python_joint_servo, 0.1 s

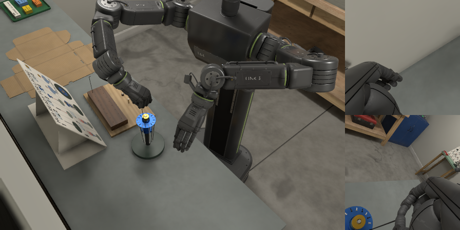R joints 108 33 -102 84 139 -74 -69, 497 -65 287, 0 0 -100, -40 92 0, 0, tips 15 32 90, 17 42 92, 5 38 54, -8 35 48, -18 35 44. L joints 130 43 -116 107 85 -67 64, 546 160 346, 0 0 -100, -100 0 0, 81, tips 13 10 103, 18 -89 104, 3 -90 105, -11 -90 102, -24 -88 86. Torso joints 784. Base. Camera 1061 493 1155, -52 -39 -76, -60 80 0
right.servo_j([1.880, 0.576, -1.782, 1.471, 2.426, -1.286, -1.207])
right.gripper.move(0.000)
right.move_thumb(0.015, 0.032, 0.090)
right.move_index(0.017, 0.042, 0.092)
right.move_middle(0.005, 0.038, 0.054)
right.move_ring(-0.008, 0.035, 0.048)
right.move_little(-0.018, 0.035, 0.044)
left.servo_j([2.277, 0.750, -2.018, 1.868, 1.490, -1.171, 1.125])
left.gripper.move(0.081)
left.move_thumb(0.013, 0.010, 0.103)
left.move_index(0.018, -0.089, 0.104)
left.move_middle(0.003, -0.090, 0.105)
left.move_ring(-0.011, -0.090, 0.102)
left.move_little(-0.024, -0.088, 0.086)
torso.move(0.784)
base.move(0.000, 0.000, 0.000)

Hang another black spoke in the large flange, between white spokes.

right.servo_j([1.856, 0.552, -1.810, 1.477, 2.391, -1.264, -1.235])
right.move_thumb(0.017, 0.043, 0.083)
right.move_index(0.018, 0.033, 0.086)
right.move_middle(0.005, 0.037, 0.055)
right.move_ring(-0.008, 0.036, 0.049)
right.move_little(-0.018, 0.035, 0.043)
left.servo_j([2.277, 0.750, -2.018, 1.867, 1.491, -1.171, 1.124])
